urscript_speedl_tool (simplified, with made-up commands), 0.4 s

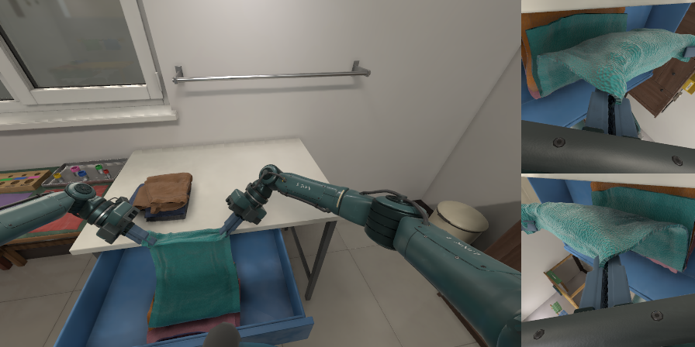R -103 492 375, -66 65 -38, 67 74 11, 3. L -306 495 340, 74 66 -17, 67 -73 11, 3. Base. Camera 1337, 0 60 80, 100 0 0

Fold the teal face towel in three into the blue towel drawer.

right: speedl(in_tool([0.026, 0.009, 0.000, 0.01, 0.00, 0.00]), a=5)
right: rq_move(251)
left: speedl(in_tool([0.028, -0.009, 0.001, 0.00, 0.00, 0.00]), a=5)
left: rq_move(250)
set_base([0.000, 0.000, 0.000])
